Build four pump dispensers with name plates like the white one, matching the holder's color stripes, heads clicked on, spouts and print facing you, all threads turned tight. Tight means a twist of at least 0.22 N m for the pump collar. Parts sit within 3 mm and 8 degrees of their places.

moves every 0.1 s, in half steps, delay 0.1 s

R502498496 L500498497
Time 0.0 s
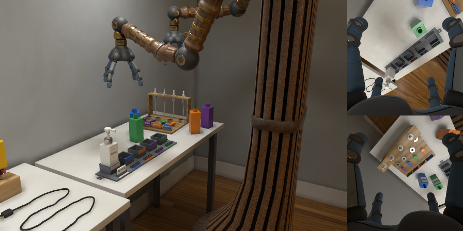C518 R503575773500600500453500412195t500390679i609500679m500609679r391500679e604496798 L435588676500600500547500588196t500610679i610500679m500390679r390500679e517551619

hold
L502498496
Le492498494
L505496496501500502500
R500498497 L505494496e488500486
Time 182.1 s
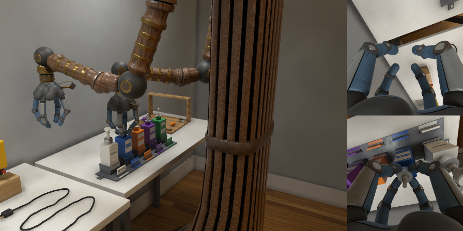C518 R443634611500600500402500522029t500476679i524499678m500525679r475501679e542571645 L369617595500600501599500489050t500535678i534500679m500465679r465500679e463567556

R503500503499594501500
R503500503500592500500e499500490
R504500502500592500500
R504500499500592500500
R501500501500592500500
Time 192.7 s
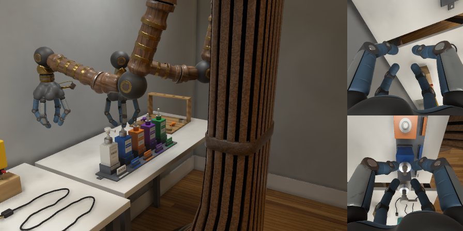C518 R443622611500600500543500410046t500467679i533499678m500533679r467500679e540571645 L369617595500600501599500489050t500535678i534500679m500465679r465500679e463567556

R503484506500440500500
R505480520500468500500
R507472554501500501500
R513474587500524503500
R518486609499536501500
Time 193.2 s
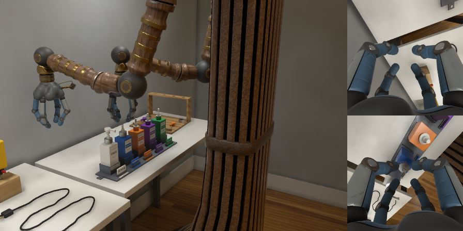C518 R444616620500600500569501428046t500467679i533499678m500533679r467500679e543572648 L369617595500600501599500489050t500535678i534500679m500465679r465500679e463567556

R522502622500542500500
R523516624501546501500
R525526620503548503500
R528532617501552501500
R529534615501556501500
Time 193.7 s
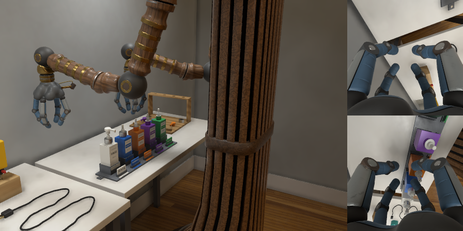C518 R450620653498600500533501406046t500467679i533499678m500533679r467500679e554573655 L369617595500600501599500489050t500535678i534500679m500465679r465500679e463567556

R529536615504560502500
R531538617504562502500
R528538617503564503500
R528538617504564502500
R527538615504562502500
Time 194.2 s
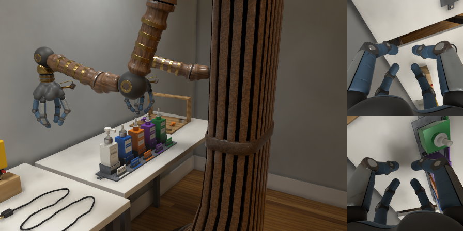C518 R457630686498600503474502404046t500467679i533499678m500533679r467500679e559573658 L369617595500600501599500489050t500535678i534500679m500465679r465500679e463567556

R525538614504560502500
R527536615506558500500
R525536617506554500500
R522536617504550502500
R524536615504546502500
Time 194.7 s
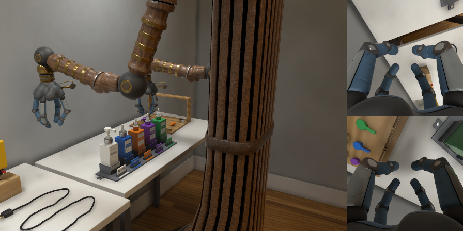C518 R464641718501600506426504432046t500467679i533499678m500533679r467500679e552573660 L369617595500600501599500489050t500535678i534500679m500465679r465500679e463567556

R524536615503540500500e436490514
R524536615504536499500e423486518
R521536610504532499500
R523534602504526499500
R522532584504518502500
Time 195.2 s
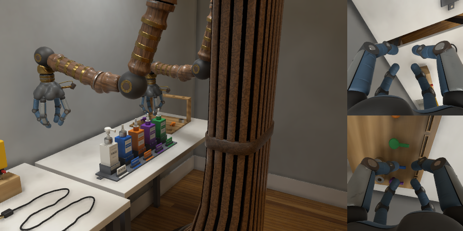C518 R471652750504600506407506463046t500467679i533499678m500533679r467500679e533569667 L369617595500600501599500489050t500535678i534500679m500465679r465500679e463567556

R521530566504510502500
R520528550504504499500
R517522536
R508510517
hold
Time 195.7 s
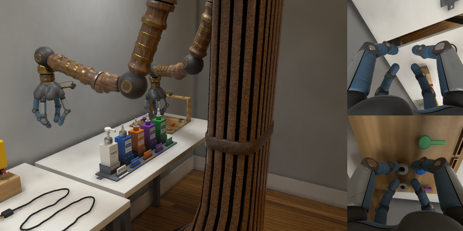C518 R476660766504600507405506471046t500467679i533499678m500533679r467500679e526566674 L369617596500600500599500489050t500535678i534500679m500465679r465500679e464567556

hold
hold
R501498499
hold
R500500500
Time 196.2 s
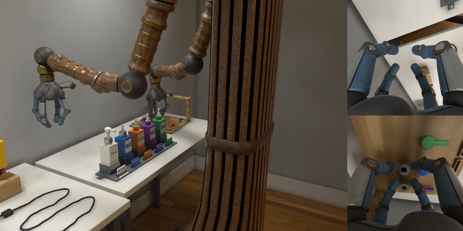C518 R476660766504600508405507470046t500467679i533499678m500533679r467500679e527566674 L369617595500600500599500489050t500535678i534500679m500465679r465500679e463567556

hold
hold
R501504499
R501512499
R503520500
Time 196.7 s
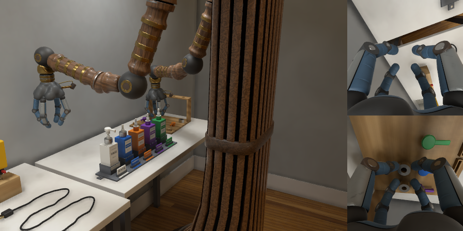C518 R476662766504600508405507470046t500467679i533499678m500533679r467500679e526566674 L369617595500600500599500489050t500535678i534500679m500465679r465500679e463567556

R504524504
R504524504
R504520502
hold
hold
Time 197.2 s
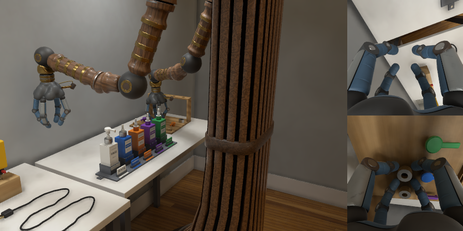C518 R476668767504600508405506470046t500467679i533499678m500533679r467500679e525565676 L369617596500600500599500489050t500535678i534500679m500465679r465500679e463567556

R503500497
R501500499
Rt500504499i498501500m500498500r502500500
Rt500506499i496501500m500496500r504500500
Rt500505500
